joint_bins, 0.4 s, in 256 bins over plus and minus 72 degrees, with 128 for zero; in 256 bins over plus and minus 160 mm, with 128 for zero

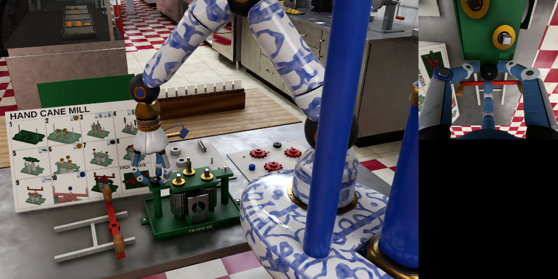R joints -28 31 13 109 -10 43 -89, 398 270 142, -2 -2 -100, -72 70 0, 37, tips 0 -27 147, 23 13 147, -23 14 147. Torso joints 581. Base. Camera -417 630 689, 75 -49 -44, -55 -83 -1

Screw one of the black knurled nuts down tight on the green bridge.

144 132 149 130 108 127 54 34 128 136 128 120 124 128 135 123 128 128 128 128 128
